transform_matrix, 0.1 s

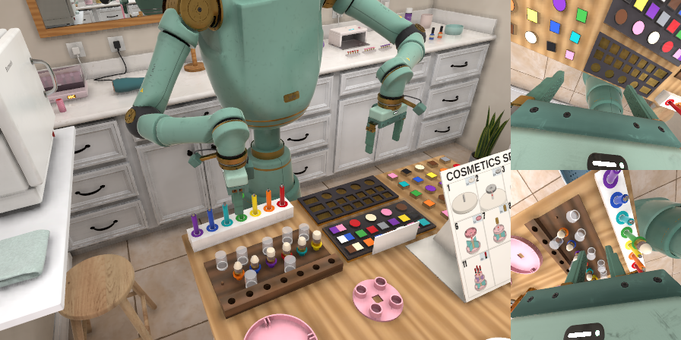R 346 -334 165, -1 0 -100, -93 38 1, 35. L 377 162 171, -1 0 -100, 0 -100 0, 110. Base. Camera 951 -650 713, -71 44 -55, 56 83 -6
right matrix: -0.378 -0.926 -0.010 0.346 -0.926 0.378 0.003 -0.334 0.001 0.011 -1.000 0.165; gripper: 0.035
left matrix: 1.000 0.000 -0.007 0.377 0.000 -1.000 -0.004 0.162 -0.007 0.004 -1.000 0.171; gripper: 0.110
base: 0.000 0.000 0.000

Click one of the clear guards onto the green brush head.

right matrix: -0.480 -0.877 -0.005 0.372 -0.877 0.480 -0.003 -0.350 0.005 0.003 -1.000 0.135
left matrix: 1.000 0.000 -0.008 0.377 0.000 -1.000 -0.004 0.162 -0.008 0.004 -1.000 0.171
